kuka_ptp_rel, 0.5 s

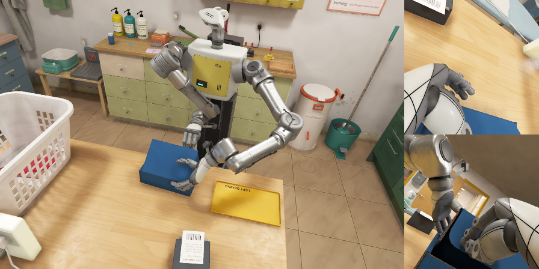R joints 112 9 -114 114 -157 105 -35, 583 81 116, 76 10 -64, 64 2 77, 0, tips 19 54 131, 27 58 136, 6 47 132, -11 50 130. L joints 61 53 -62 78 -77 39 -103, 727 81 118, -5 -93 -37, -79 -19 58, 77, tips 11 -4 134, 25 -97 135, 7 -98 135, -13 -96 132. Torso joints 699. Base. Camera 1405 398 927, -74 -24 -63, -36 93 7

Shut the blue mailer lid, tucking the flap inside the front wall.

R: PTP_REL {A1 -0.68, A2 -1.73, A3 -0.80, A4 0.08, A5 0.22, A6 1.52, A7 1.38}
R: SET_thumb({thumb_x 2.2, thumb_y 7.1, thumb_z -4.3})
R: SET_index({index_x -0.7, index_y -4.9, index_z -2.4})
R: SET_middle({middle_x 0.0, middle_y -2.3, middle_z -1.3})
R: SET_ring({ring_x 0.0, ring_y -1.1, ring_z -0.5})
L: PTP_REL {A1 -8.44, A2 -0.75, A3 5.11, A4 2.47, A5 0.36, A6 -8.44, A7 -16.58}
L: GRIP(70.5)
L: SET_thumb({thumb_x 0.1, thumb_y -6.8, thumb_z 0.1})
L: SET_index({index_x 0.0, index_y 4.6, index_z 0.0})
L: SET_middle({middle_x 0.0, middle_y 2.5, middle_z 0.0})
L: SET_ring({ring_x 1.8, ring_y -5.4, ring_z 0.0})
